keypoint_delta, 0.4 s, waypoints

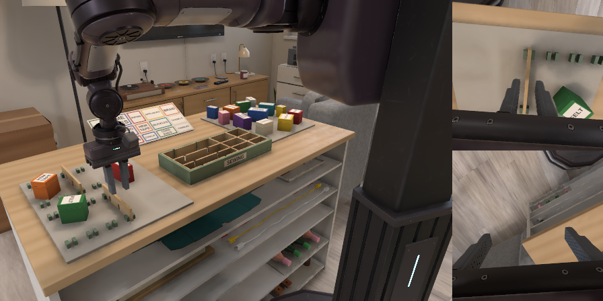R 552 299 1108, 0 100 0, -95 0 -31, 110. L -258 382 639, 0 100 0, -74 0 -67, 22. Base. Camera 467, 0 41 91, 100 0 0

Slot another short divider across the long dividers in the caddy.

R500500500 L501549499499499501498500501 B500500500
